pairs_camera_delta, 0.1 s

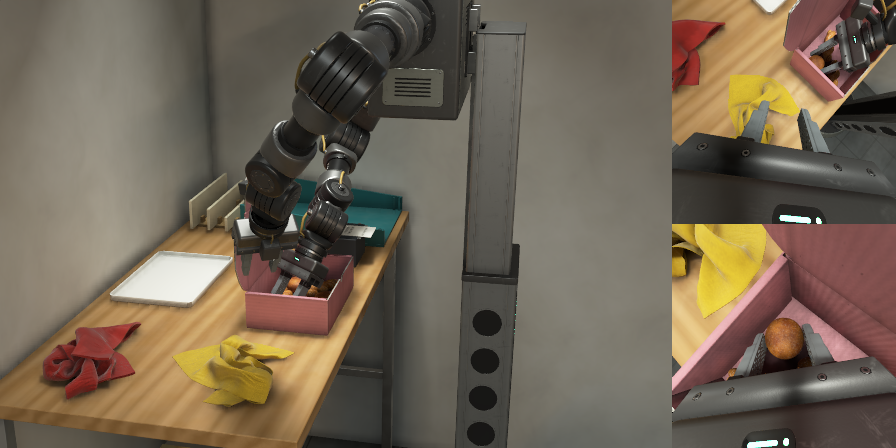R -117 178 1926, -47 88 -10, -64 -25 73, 51. L -142 78 1681, -18 62 76, 95 -10 31, 41. Base. Camera 828, 0 -95 -33

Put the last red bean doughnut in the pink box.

R: position x=+0 y=+8 z=+4 grip=+10 | L: position x=+0 y=+0 z=+0 | base forward=+0 left=+0 turn_left=+0.0
